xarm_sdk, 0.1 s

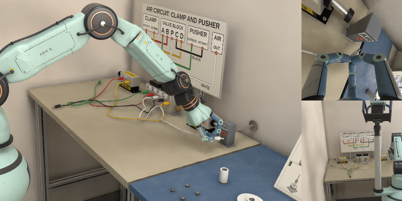R 692 -211 46, 52 -29 -80, -6 -95 30, 4, tips 0 -12 132, 7 3 129, -9 7 132. Base. Camera -275 -1205 671, 53 78 -34, 83 -55 4
arm.set_servo_cartesian([691.9, -210.5, 45.8, 159.6, -30.9, 7.2])
arm.set_gripper_position(25)
arm.move_thumb(0.0, -11.7, 132.2)
arm.move_index(6.7, 3.3, 128.8)
arm.move_middle(-8.8, 6.6, 131.6)
base.move(0.0, 0.0, 0.0)

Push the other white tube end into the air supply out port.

arm.set_servo_cartesian([691.8, -210.5, 45.8, 159.6, -30.8, 7.1])
arm.set_gripper_position(0)
arm.move_thumb(0.0, -8.4, 130.0)
arm.move_index(6.2, 3.0, 128.6)
arm.move_middle(-4.6, 2.8, 128.4)
base.move(0.1, 0.0, 0.0)
